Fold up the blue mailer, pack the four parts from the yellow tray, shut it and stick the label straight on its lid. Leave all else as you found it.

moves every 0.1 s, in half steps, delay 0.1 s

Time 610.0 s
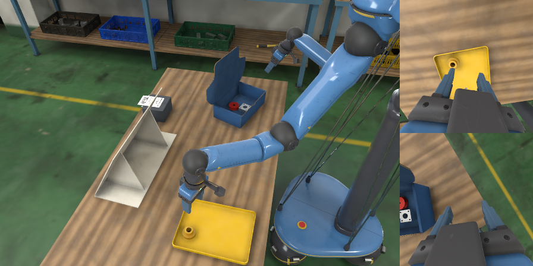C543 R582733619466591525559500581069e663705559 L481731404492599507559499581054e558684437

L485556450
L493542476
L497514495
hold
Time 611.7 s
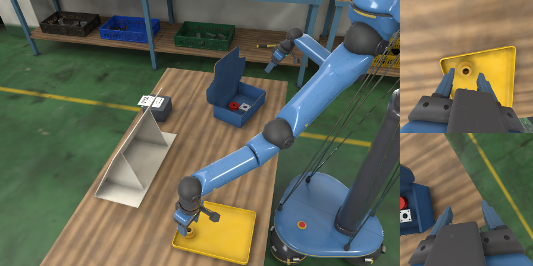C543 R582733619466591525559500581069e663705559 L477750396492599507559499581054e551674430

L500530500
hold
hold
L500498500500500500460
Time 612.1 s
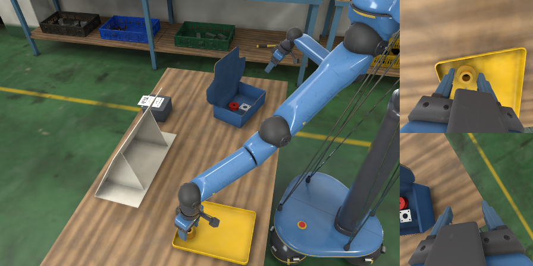C543 R582733618466591525559500581069e663705559 L477756396491599507559500581054e548670428

L500500500500500500460
L499500498500500500460
hold
L500498500500500500460
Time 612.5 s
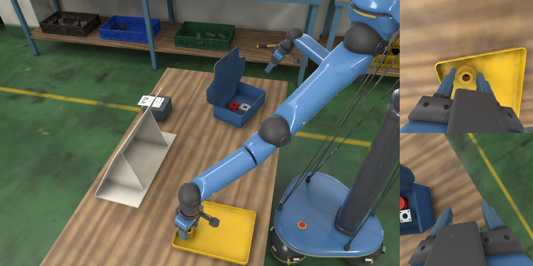C543 R582733619466591525559500581069e663705559 L477756396491599507559500581043e548669428

L501500502500500500464
hold
hold
L500494500
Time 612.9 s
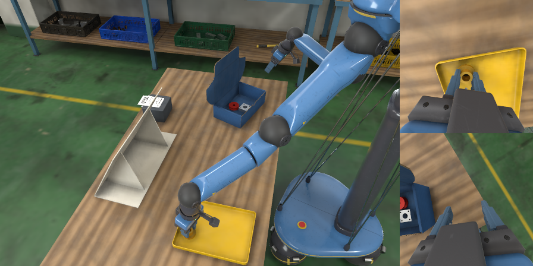C543 R582733619466591525559500581069e663705559 L477756396491599507559500581028e548669428

L500466500
L500432500
L501410502
L502400503
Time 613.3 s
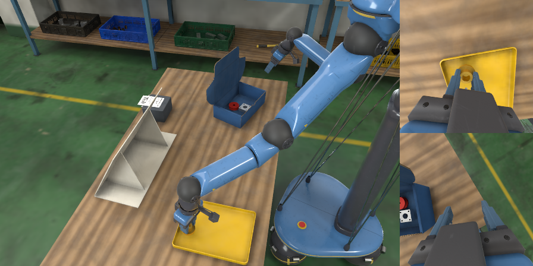C543 R581733618466591525559500581069e663705559 L477746396491599507559500581028e551674430

L508406519
L519434552
L528464583
L533486598500502500500
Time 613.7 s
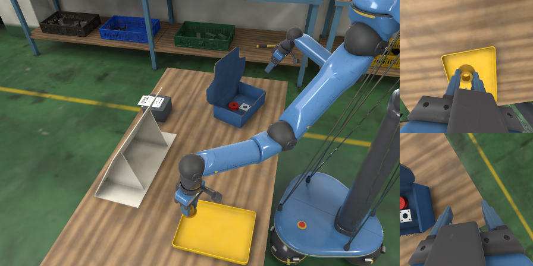C543 R582733618466591525559500581069e663705559 L480729403491599506559500581028e555680434

L536498602501502502500
L537500603
L537500603
L536502602503500501500
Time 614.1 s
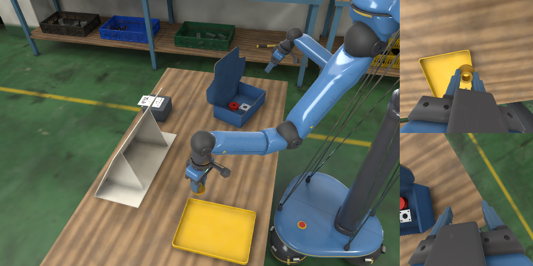C543 R582733619466591525559500581069e663705559 L487729425490599506560501580028e565691446

L536502602
L536502602501500502500
L536500602
L536500602
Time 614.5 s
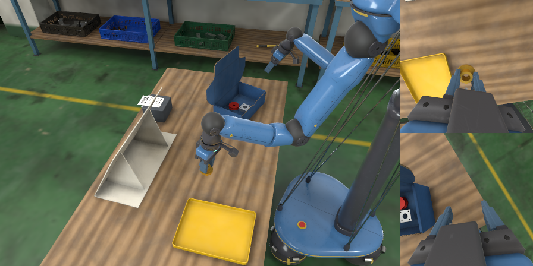C543 R582733619466591525559500581069e663705559 L495729447489599507559501580028e575697456

L536500602
L535502600501500502500
L535502600
L537500600
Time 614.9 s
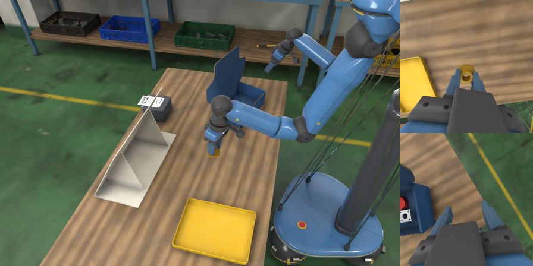C543 R582733619466591525559500581069e663705559 L502730470488599506559502581028e583701463

L537500600503500501500
L535500600
L535500600
L535500600
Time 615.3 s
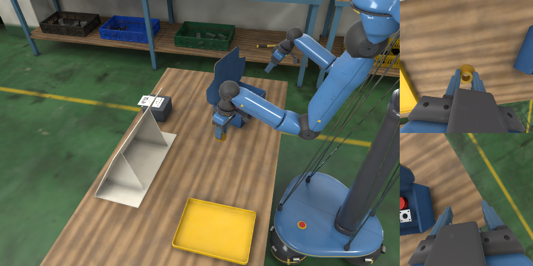C543 R582733619466591525559500581069e663705559 L510730492487599507559502581028e589702469

L536500602
L536500602501502497500
L535500600
L535500600
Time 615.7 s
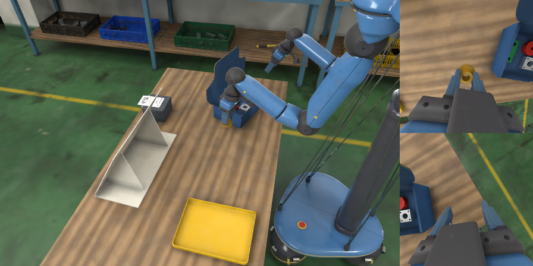C543 R582733619466591525559500581069e663705559 L518730514488599507560501580028e590702474

L536500602
L535498600501500497500
L535498600
L536500602
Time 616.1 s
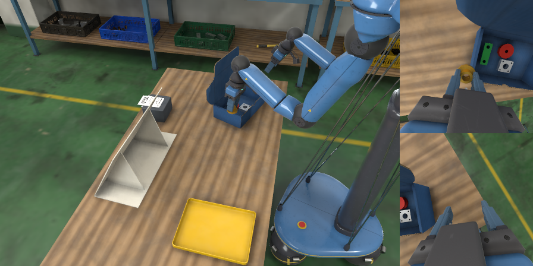C543 R582733619466591525559500581069e663705559 L525730536489599507560501580028e589701482

L536500602
L535498600502500499500
L535498600501500497500
L535498600
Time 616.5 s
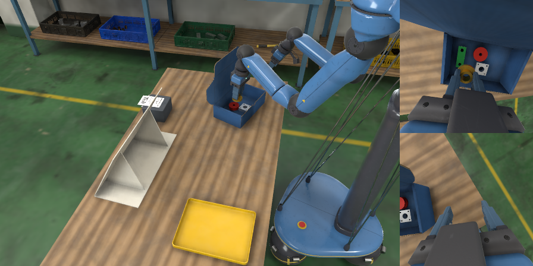C543 R582733619466591525559500581069e663705559 L533731558490599507559501580028e587697493

L535498600
L535498600502500499500
L529498582
L516498540
